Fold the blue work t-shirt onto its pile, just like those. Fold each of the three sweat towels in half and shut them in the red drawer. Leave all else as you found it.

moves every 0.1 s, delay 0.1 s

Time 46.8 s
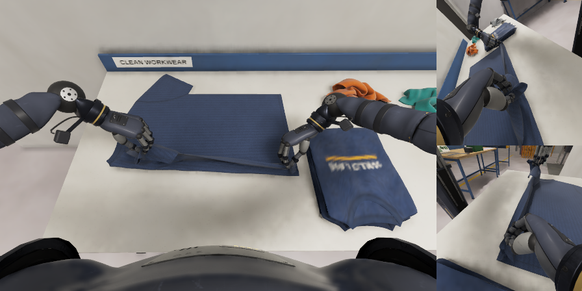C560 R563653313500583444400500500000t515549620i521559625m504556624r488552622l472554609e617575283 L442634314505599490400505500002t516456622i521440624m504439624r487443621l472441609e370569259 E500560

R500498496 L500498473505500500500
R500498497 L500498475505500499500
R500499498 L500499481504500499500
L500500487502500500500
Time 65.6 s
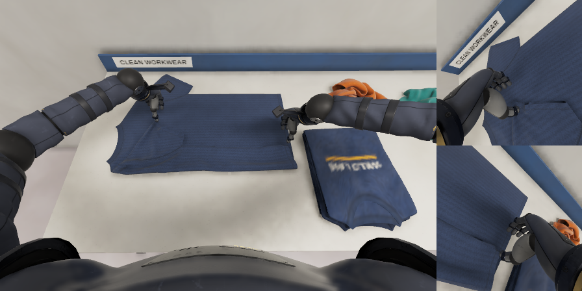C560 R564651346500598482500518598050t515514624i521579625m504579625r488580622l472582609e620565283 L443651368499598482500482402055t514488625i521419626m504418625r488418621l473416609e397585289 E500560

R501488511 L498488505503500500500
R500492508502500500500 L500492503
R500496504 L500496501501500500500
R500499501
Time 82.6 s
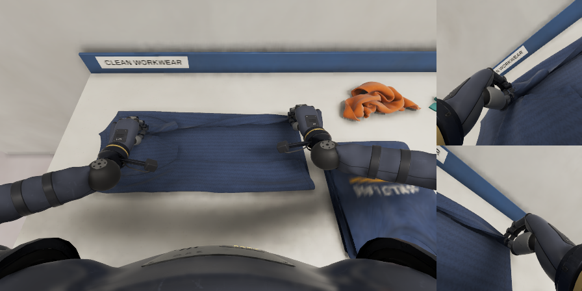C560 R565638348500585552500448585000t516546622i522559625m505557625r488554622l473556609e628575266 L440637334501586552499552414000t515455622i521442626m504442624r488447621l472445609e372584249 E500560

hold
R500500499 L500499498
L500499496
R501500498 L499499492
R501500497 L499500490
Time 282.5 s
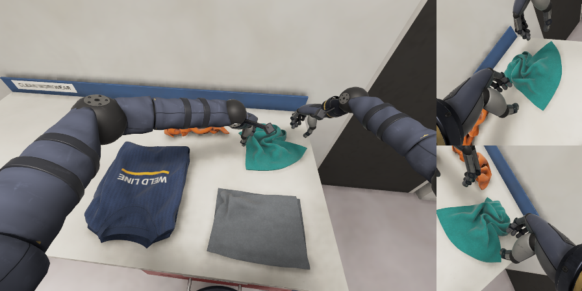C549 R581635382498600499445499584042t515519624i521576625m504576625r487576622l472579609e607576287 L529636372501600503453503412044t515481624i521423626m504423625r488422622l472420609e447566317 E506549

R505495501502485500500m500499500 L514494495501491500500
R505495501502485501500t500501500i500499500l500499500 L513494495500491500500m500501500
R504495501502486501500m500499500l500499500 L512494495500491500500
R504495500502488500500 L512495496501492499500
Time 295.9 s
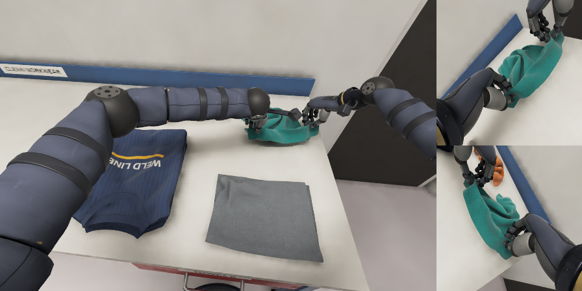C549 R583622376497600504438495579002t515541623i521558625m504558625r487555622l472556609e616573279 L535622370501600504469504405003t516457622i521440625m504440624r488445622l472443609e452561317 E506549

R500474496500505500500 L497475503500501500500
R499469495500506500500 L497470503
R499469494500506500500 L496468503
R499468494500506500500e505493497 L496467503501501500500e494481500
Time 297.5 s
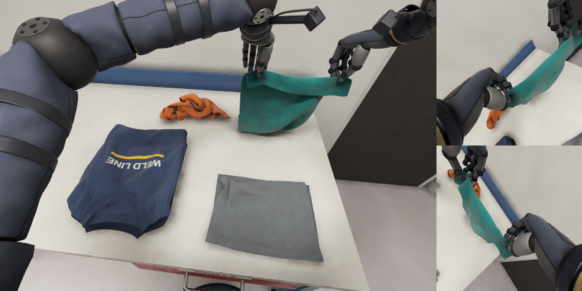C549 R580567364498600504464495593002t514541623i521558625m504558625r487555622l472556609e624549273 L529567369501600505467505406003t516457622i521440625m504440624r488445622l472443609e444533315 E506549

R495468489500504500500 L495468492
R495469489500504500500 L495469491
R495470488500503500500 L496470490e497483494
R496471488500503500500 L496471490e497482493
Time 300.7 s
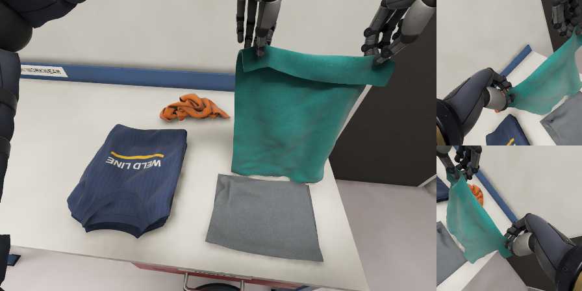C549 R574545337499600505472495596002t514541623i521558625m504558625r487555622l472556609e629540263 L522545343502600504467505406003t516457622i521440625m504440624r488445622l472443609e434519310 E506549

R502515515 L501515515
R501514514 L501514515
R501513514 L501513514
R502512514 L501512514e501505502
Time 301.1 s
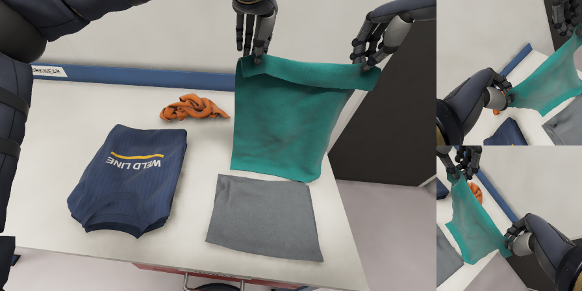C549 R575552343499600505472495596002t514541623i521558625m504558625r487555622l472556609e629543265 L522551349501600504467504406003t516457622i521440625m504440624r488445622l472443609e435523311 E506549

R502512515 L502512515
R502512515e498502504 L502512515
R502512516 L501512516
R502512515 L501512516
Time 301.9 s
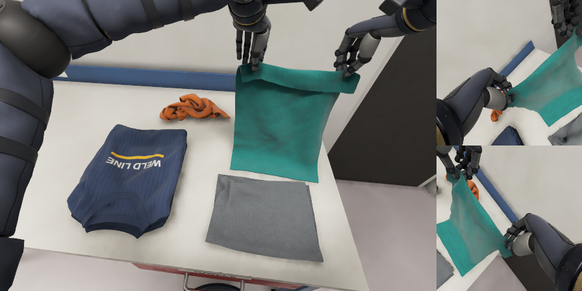C549 R576563356499600504472495596002t514541623i521558625m504558625r487555622l472556609e626547270 L524563362501600504467504406003t516457622i521440625m504440624r488445622l472443609e438530314 E506549

R502513514 L502513514
R502513514 L502513515
R502513514 L501513515
R501513514 L501513514
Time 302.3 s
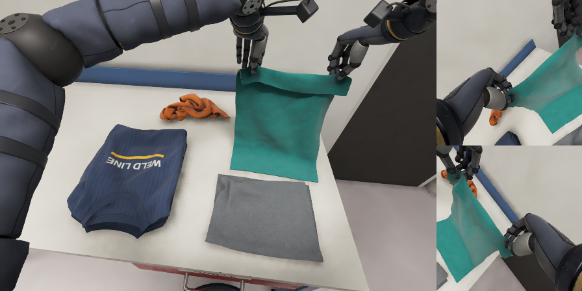C549 R577569363499600505472495596002t514541623i521558625m504558625r487555622l472556609e624549273 L525569369502600504467504406003t516457622i521440625m504440624r488445622l472443609e441534315 E506549

R501513514 L501513514
R502513514 L501514514
R502514514 L501513514
R502514514 L501513514e506504501
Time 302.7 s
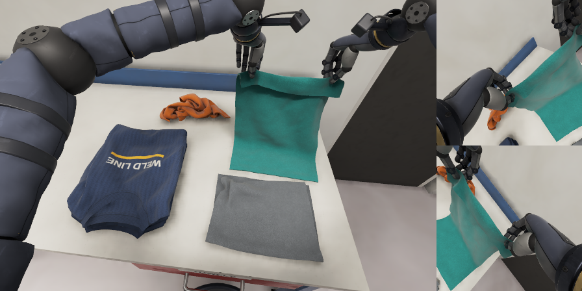C549 R578574368499600504472495596002t514541623i521558625m504558625r487555622l472556609e622551276 L525574374501600504466504406003t517457622i521440625m504440624r488445622l472443609e443537316 E506549

R502513514 L501513514
R502513514e493502508 L501512514
R501513514e494502507 L501513514
R501513514e494504507 L501513514
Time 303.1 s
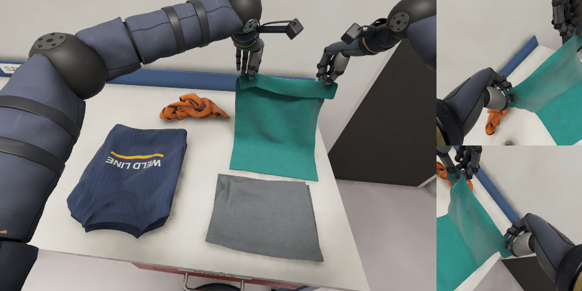C549 R579580375499600505472495596002t514541623i521558625m504558625r487555622l472556609e618553280 L526580381502600504466504406003t516457622i521440625m504440624r488445622l472443609e447540317 E506549

R501514514 L501513514
R502513514 L501514514
R502513514 L502513515
R502513514 L502513515
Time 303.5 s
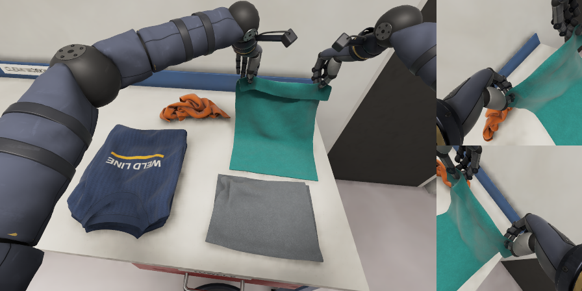C549 R579587382499600504472496596002t514541623i521558625m504558625r487555622l472556609e615555284 L527587388502600504467504406003t516457622i521440625m504440624r488445622l472443609e451545317 E506549

R502513514 L501513514
R502513514 L501513514
R501513514 L501513514
R502513514 L501513514
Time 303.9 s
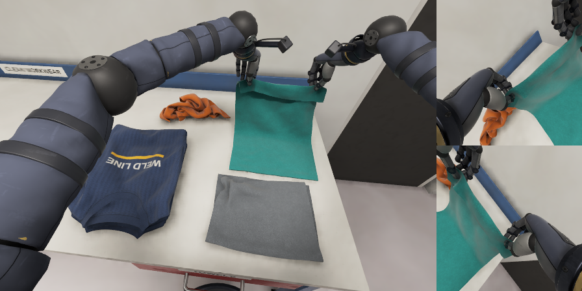C549 R580593388499600504472495596002t514541623i521558625m504558625r487555622l472556609e610558288 L527593394502600504467504406003t516457622i521440625m504440624r488445622l472443609e457549317 E506549

R502513514 L502513514
R501512513 L501512513
R501511511 L501511512
R501508509 L501507509
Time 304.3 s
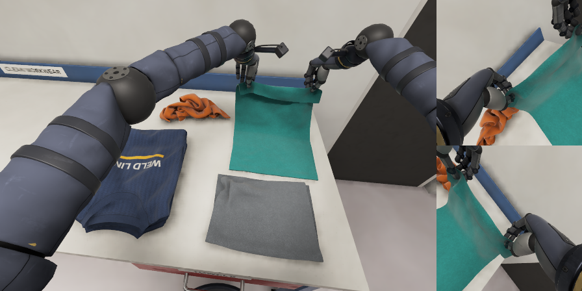C549 R581598394499600504472496596002t514541623i521558625m504558625r487555622l472556609e604560292 L528598400502600504467504406003t516457622i521440625m504440624r488445622l472443609e465552315 E506549

R501504506 L501505505
R501501502 L500502502
R500500500
hold
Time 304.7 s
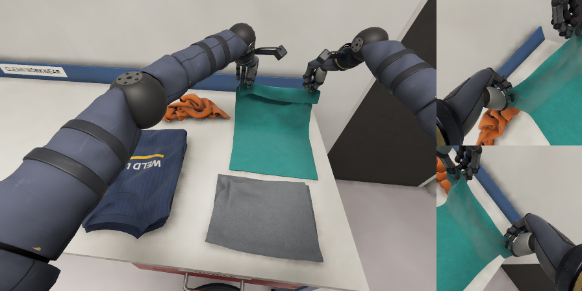C549 R581599396499600505472495596002t514541623i521558625m504558625r487555622l472556609e603560293 L528599401502600504466504406003t516457622i521440625m504440624r488445622l472443609e468553315 E506549

hold
hold
hold
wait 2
R499499497499500500500 L499500497
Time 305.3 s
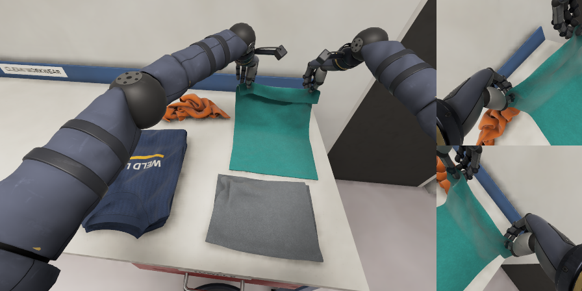C549 R581600396499600505472495596002t514541623i521558625m504558625r487555622l472556609e603560293 L528599401502600504467505406003t516457622i521440625m504440624r488445622l472443609e467553315 E506549

R499500493498500500500 L498500494499500500500
R498500488497500501500 L497501489497500500500
R497501483496500501500 L496501485496500500500
R497503480495500501500e513498491 L496502483495500501500
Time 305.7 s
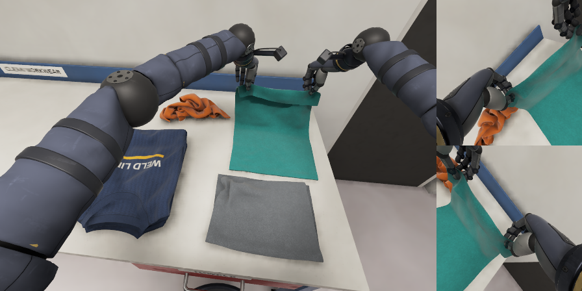C549 R580600391498600501472499596002t514541623i521558625m504558625r487555622l472556609e606560290 L527600397502600501467501406003t516457622i521440625m504440624r488445622l472443609e462553316 E506549

R497504479495500501500 L496503482495499501500
R498504480494500501500 L496505481494499501500
R498505480494500500500r501499499 L496505481494500501500
R498506480494500500500 L496506482494500500500
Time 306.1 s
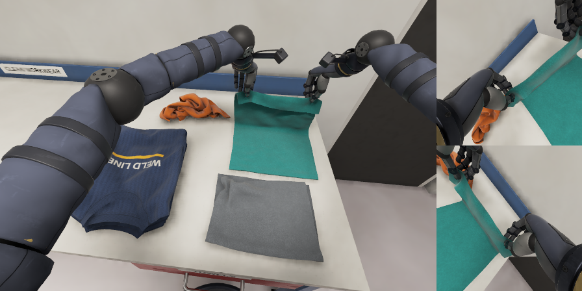C549 R579601381497600493472506596002t514541623i521558625m504558624r487555622l472556609e611560287 L526601389500600493467493406003t517457622i521440625m504440624r488445622l472443609e456553317 E506549

R498506481494500501500e506501496 L497506482494500500500e489497501
R498507481493500501500r500499500e506502494 L497508482494500501500
R498509481493500501500e507500493 L498509482493500501500
R499511482493500501500t503518492e506502494 L498511481493500501500
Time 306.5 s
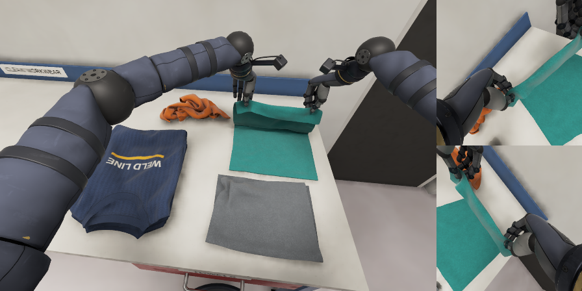C549 R578605374496599484472514595002t514541623i521558625m504558624r488554622l472556609e613561285 L525605382499599486467486406003t517457622i521440625m504440624r488445622l472443609e452553318 E506549

R499511483493500501500 L498510483493500501500t501485493i499513496
R498513483493500501500 L497513483493500501500
R498513483494500501500 L497513483493500500500
R498514483494500501500 L497514483494500501500t501484493
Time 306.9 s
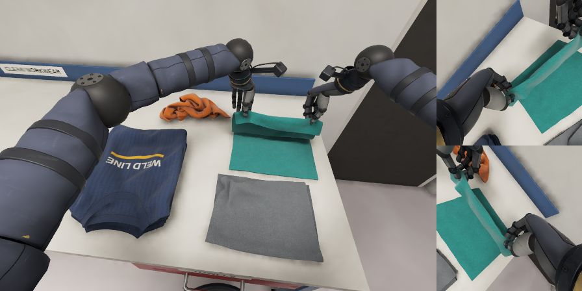C549 R577610365495596474472524593002t514541623i521558625m504558624r488554622l472556609e616562281 L524610372498597474468475409003t516458622i520441625m504440624r488445622l472443609e449557318 E506549

R498514484494500500500 L498514484495500501500e495503500
R499514485495500500500 L498514484495500501500m500504499
R499515484496500500500 L498514485496500500500
R499516484497500501500 L498515485496500500500
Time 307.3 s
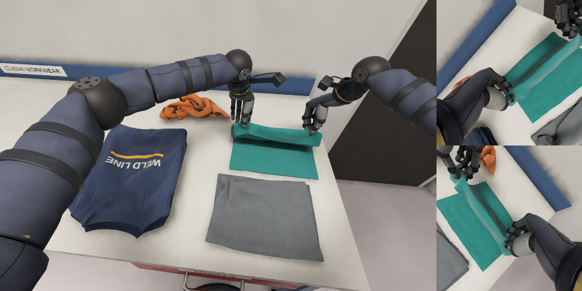C549 R576616358494594467472530591002t515541623i521558625m504558624r488554622l472556609e618565279 L523616365497595468468469411003t516458622i520441625m504441624r488445622l472443609e447558318 E506549

R498516485497500501500 L498516485496500500500r500501500l500501500
R498516487496500500500 L498517487497500500500t501483493
R499518488496500500500 L498518489497500501500
R499518490e503505494 L498519490
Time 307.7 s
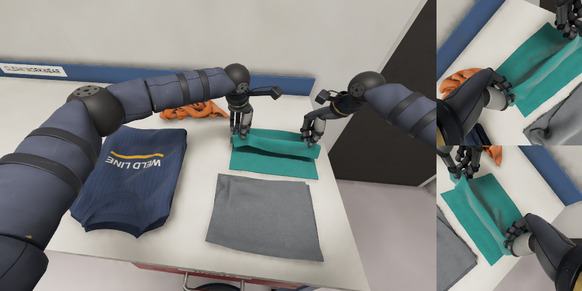C549 R575623352494592462472535589002t515541623i521558625m504557624r488554622l472556609e620568276 L522623359497593463468464412002t516458623i520441625m504441624r488445622l472443609e445562317 E506549

R500519492500500500500e504503493 L499518492i500513496m501504499
R500518494501500500500 L499518493501500500500
R499518494502500500500 L499518494501500499500
R499513496 L499514497501500499500t501482492i499513495m500505498r500501500l500501500
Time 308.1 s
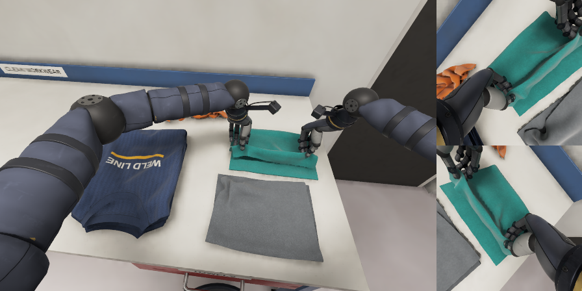C549 R575631349494592463472534590002t515541623i521558625m504558624r488554622l472556609e621570275 L522631356497593463468464412002t517458623i521441626m504441625r488445622l472444609e444566317 E506549

R500509498 L499509498501500500500
L500504499
hold
hold
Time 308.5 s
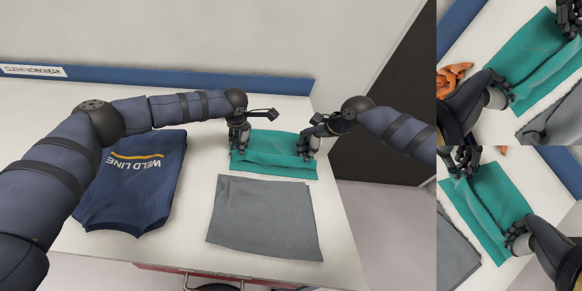C549 R575635348494593464472533590002t515541623i521558625m504558624r488554622l472556609e621572274 L522635356497593464468465412002t517458623i521441626m504441624r488446622l472444609e443568316 E506549

hold
R500496501499500500500 L499496501499500500500
R501492503498500500500 L500492503497500500500
R501489505496500500500 L500488505495500500500
R501487506494500501500 L500486506494501501500
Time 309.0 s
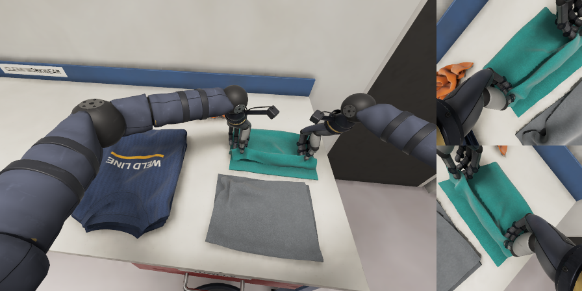C549 R575632349494592462472535589002t515541623i521558625m504558624r488554622l472556609e620571275 L522633356497592461468462413002t517458623i521441626m504441624r488446622l472444609e445567317 E506549

R501488506493499501500 L500487506493501501500
R501490504492499501500 L500490504492500501500
R500495501492500501500 L500495502492500501500
R500498499492500501500 L500499499492500501500
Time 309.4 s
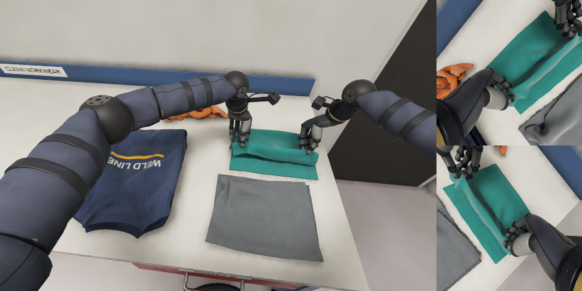C549 R575628351492588453470543585002t515541623i521558625m504557624r488554622l472556609e617569279 L522628358496588453468454417002t517458623i521441625m504441624r488446622l472444609e449566317 E506549

R500504496492500501500 L499505495492500501500
R500509494493500500500 L499509493493500501500
R499512496499500499500 L499511496499500500500
R500511500506500499500 L500511501506500499500
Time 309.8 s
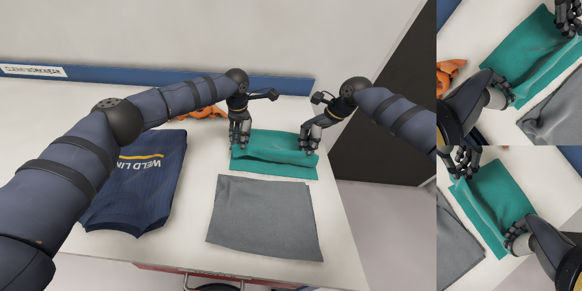C549 R575630349491582443470553580002t515541623i521558625m504557624r488554622l472556609e614571282 L522630356494582443469444423002t517458623i521441625m504441624r488446622l472444609e452568316 E506549

R501511502509500499500 L500511503509500499500e490502500
R501511503510500499500 L500511504510500499500e491499501
R500510502510500499500 L500510503510500499500e489500500
R500508501510500499500 L499508501510500499500
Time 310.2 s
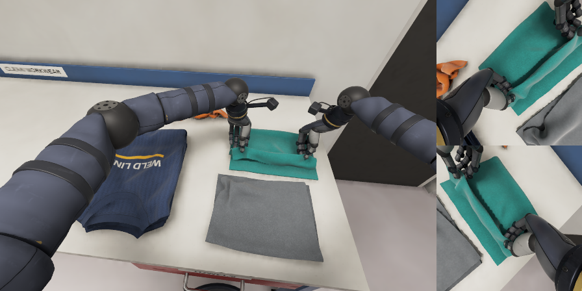C549 R575635350493589454471542586002t515541623i521558625m504558624r488554622l472556609e617573278 L522635358496589454468455417002t517458623i521441625m504441624r488446622l472444609e448569316 E506549

R500506500511500499500 L499506499511500499500
R500505499512500499500 L499505499512500498500
R500504498512500499500 L500503498512500498500
R500502498510500499500e511498486 L500503498510500499500
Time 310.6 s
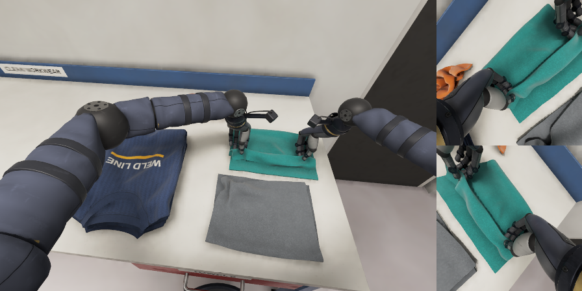C549 R575638351495595470471527592002t515541622i521558625m504558625r488554622l472556609e622574272 L522638358498595470467471410002t517458623i521441626m504441624r488446622l472444609e443569316 E506549

R500501498508500499500 L500502499507500499500
R500501499505500499500 L499501499505500499500
R500501499502500500500
Rt503517493
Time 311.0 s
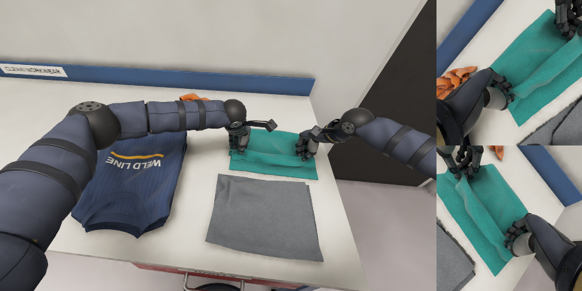C549 R575638351496598480472518594002t515542622i521559625m504558625r488554622l472556609e624573269 L522638358499598480467481408002t517458623i521441626m504441624r488446622l472444609e440569316 E506549

hold
hold
R501496502501500500500i500488496 L501495502501500500500
R502489505502500499500 L502489504502499500500
R505480509503500499500l500499500 L505480507503499500500
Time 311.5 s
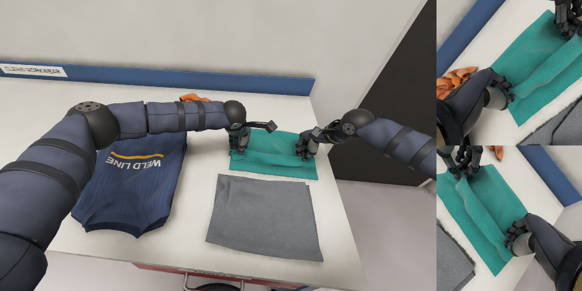C549 R575637351496598481472517594002t515542622i521559625m504558625r488554622l472556609e624573269 L522637358499598481467482407002t517458623i521441626m504441624r488446622l472444609e441568316 E506549

R506474512504500500500r500499500 L506473510504500500500e506485503
R506469514505500500500 L506468513505500500500e505480503
R505467515505500499500m500494498 L505467514506500499500
R504467516505500499500 L504467515505500499500
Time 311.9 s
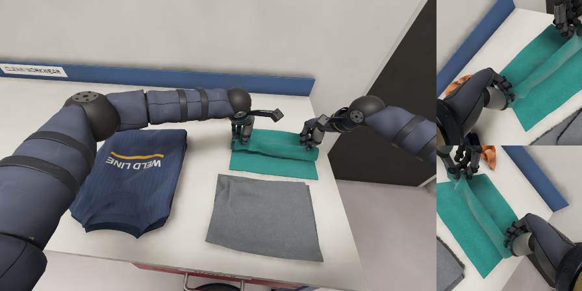C549 R578625357497599487472511595002t515542623i522559625m504558625r487554622l472555609e624569270 L525625364499599487467488406002t517457623i521441626m504441625r488446622l472444609e442561317 E506549

R502467518505500499500 L502467517505500499500
R502467519505500500500 L502468518505500500500
R502467520505500500500e495486510 L502468519505499500500
R502468520504500499500 L503468520505500499500
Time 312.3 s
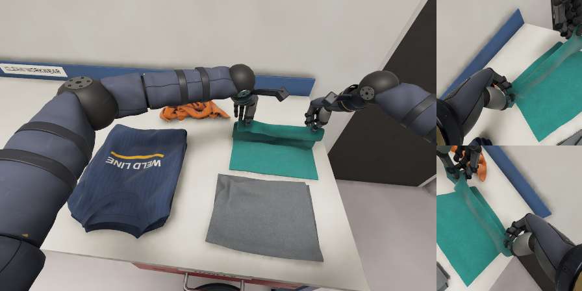C549 R579611365497600495472504596002t515542623i522559625m503558625r487554622l472555609e623564274 L526611371500600495467495406002t517457623i521440626m504441625r488446622l472444609e445555318 E506549

R502468520505500499500t502517493 L502468520505500499500
R502468518505500499500 L502467519505500500500e507483499
R502467516505500500500 L502467517505500500500e508482499
R502466514504500500500 L502466514504500499500e507484499
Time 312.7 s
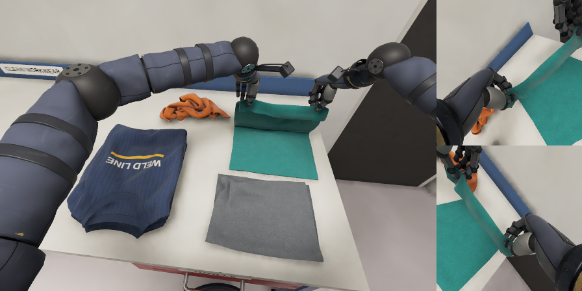C549 R580597374499600502472498596002t515542623i522559625m503558625r487554622l472555609e620559278 L528597380501600502467502406002t517457623i521440626m504441625r488446622l472444609e448549317 E506549

R501466511503500499500 L501466511503500499500e505484498
R501463510503500499500m501493497 L501464510503500500500e507485498
R500464509502500500500 L500464509e510485498
R501463508502500500500 L500463508501500500500e510483497
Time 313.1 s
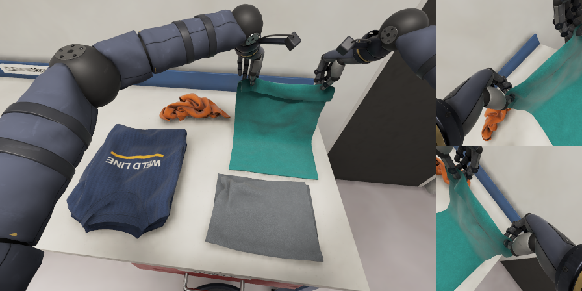C549 R581584379499600506472494596002t515542623i522559625m504558625r487554622l472555609e618554281 L528584385502600506467506406002t517457623i521440626m504441625r488446622l472444609e450543317 E506549

R501463507 L501463507502500500500e510483496
R501462507501500500500 L501463506e510483495
R500462506502500500500 L500462506502500499500e511483496
R501462505 L500462505e513483495
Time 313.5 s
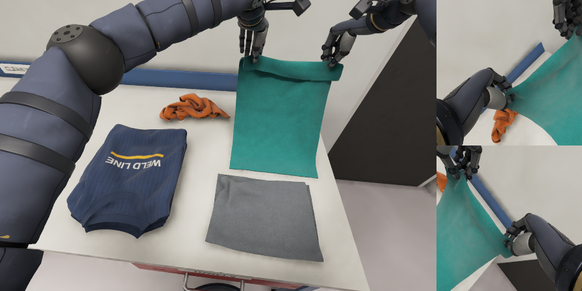C549 R581565383499600508472492596002t515542623i522559625m504558625r487554622l472555609e612545285 L528565389502600508467508406002t517457623i521440626m504441625r488446622l472444609e456534315 E506549

R500463504502500499500 L500462504502500500500e515483494
R500463503502500499500 L500462503503500500500e514482493
R501462503503501500500 L500463503503500500500e513482491
R500464502503500500500 L500465502503500500500
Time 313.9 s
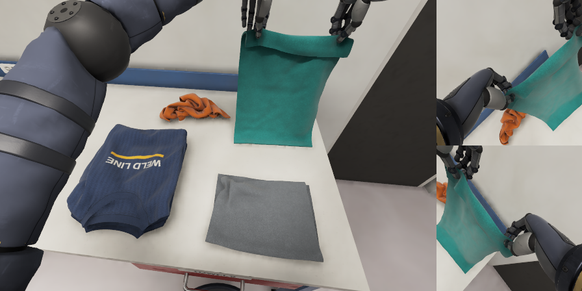C549 R581549385499599511472489595002t515542623i522559625m504558625r487554622l472555609e607537288 L529549391502599511467511406002t517457623i521440626m504441625r488446622l472444609e462526311 E506549

R500468501503500499500 L500468501503500500500
R500476501 L500476501
R500484501501500500500 L500484501501499500500
R500492500501500500500 L500493500
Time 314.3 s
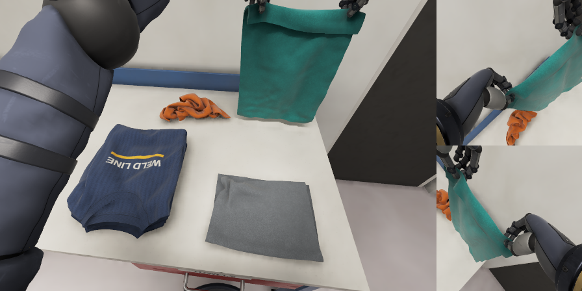C549 R581537386500599514472486595002t515542623i522559625m504558625r487554622l472555609e603531289 L529536392502599514467514407002t517457623i521440626m504441625r488446622l472444609e468521308 E506549

L500498500501500500500
R500500500
hold
B501500500
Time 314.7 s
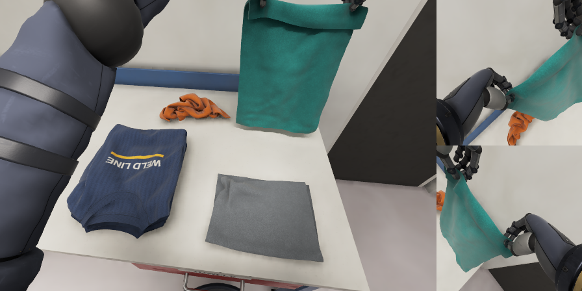C549 R581536385500599515472486595002t515542623i522559625m504558625r487554622l472555609e603531289 L529535392502599515468515407002t517457623i521440626m504441625r488446622l472444609e467521308 E506549

B508500500
B521500500
B533500500
L500504507 B537500500
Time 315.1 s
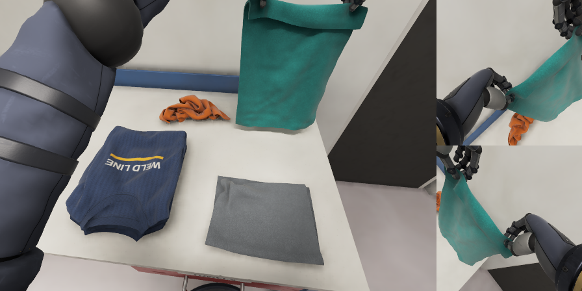C548 R581535386500599516472485595002t515542623i522559625m504558625r487554622l472555609e604531293 L529535392502599516468516407002t517457623i521440626m504441625r488446622l472444609e468521312 E506549

B530500500
B516500500
hold
hold
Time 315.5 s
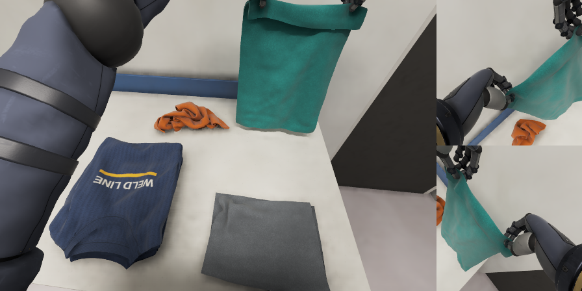C550 R581538384500599513472487595002t515542623i522559625m504558625r487554622l472555609e604531282 L529537390502599513468513406002t517457623i521440626m504441625r488446622l472444609e465521302 E506549

hold
hold
hold
L500507508
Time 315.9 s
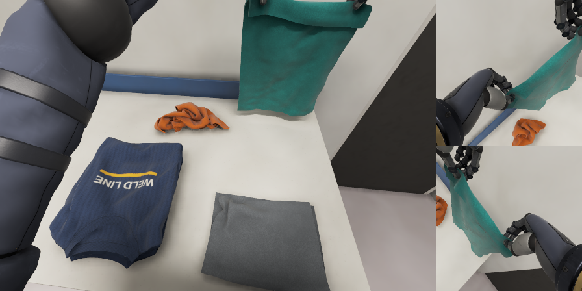C548 R582533384500599516472484595002t515542623i522559625m504558625r487554622l472555609e605531290 L529533390502599516468516407002t517457623i521440626m504441625r488446622l472444609e467521310 E506549

hold
hold
hold
R499495492 L499495492
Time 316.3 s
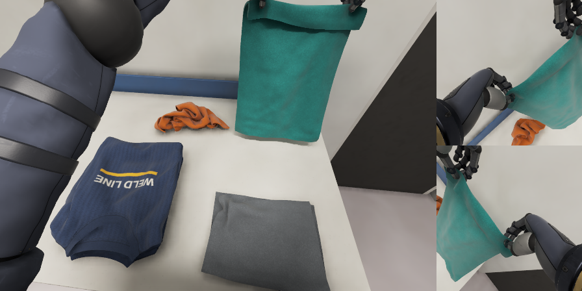C549 R581537385500599514472486595002t515542623i522559625m504558625r487554622l472555609e603531287 L529537392502599514468514406002t517457623i521440626m504441625r488446622l472444609e467521306 E506549

R499497496 L499497496
R500502505501500500500 L500502506501500500500
R502504512502500500500 L501504512502500500500
R503504514504500500500 L502504514504500499500
